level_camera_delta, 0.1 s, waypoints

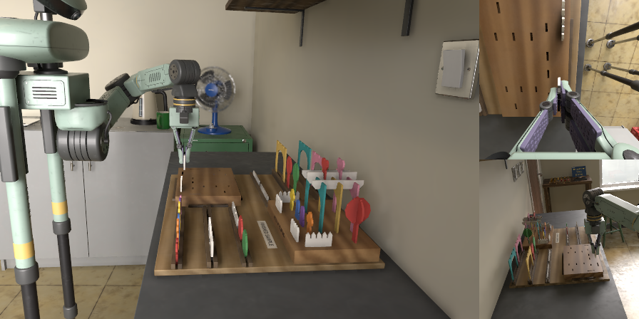R -154 285 1123, 0 100 0, -99 0 -11, 4. Base. Camera 386, 1 25 97, 100 -3 0

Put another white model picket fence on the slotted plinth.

R492507525501500500496 B500500500
